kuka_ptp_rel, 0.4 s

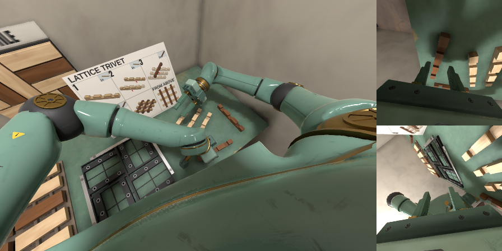R joints 49 44 -56 82 -79 97 -9, 416 -137 148, -36 87 -33, -27 -43 -86, 46. L joints 86 -14 -118 101 -138 55 -150, 240 -187 58, 2 -42 -91, 100 6 -1, 42. Torso joints 368. Base. Camera 116 -29 568, 45 -22 -86, -43 -90 0

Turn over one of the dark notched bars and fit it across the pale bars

L: PTP_REL {A1 -3.13, A2 -1.57, A3 -2.86, A4 -3.09, A5 -2.69, A6 -1.35, A7 0.88}
